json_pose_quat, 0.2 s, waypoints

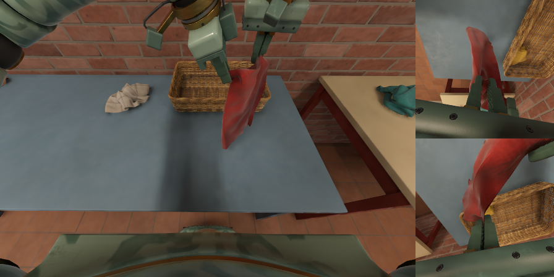R 545 -128 314, 19 0 -98, 9 100 2, 2. L 459 -40 318, 18 -41 -90, 98 -1 20, 12. Base. Head 0 56. Camera 164 0 497, 56 0 -83, 0 -100 0
{"right": {"position": [0.545, -0.128, 0.314], "rotation": [0.097, 0.048, 0.994, 0.004], "gripper": 0.002}, "left": {"position": [0.459, -0.040, 0.318], "rotation": [0.214, 0.706, 0.670, -0.078], "gripper": 0.012}, "base": [0.000, 0.000, 0.000], "head": [0.001, 0.978]}

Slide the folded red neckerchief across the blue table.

{"right": {"position": [0.545, -0.128, 0.328], "rotation": [0.118, 0.118, 0.986, 0.016], "gripper": 0.001}, "left": {"position": [0.470, -0.035, 0.331], "rotation": [0.207, 0.757, 0.616, -0.063], "gripper": 0.006}}
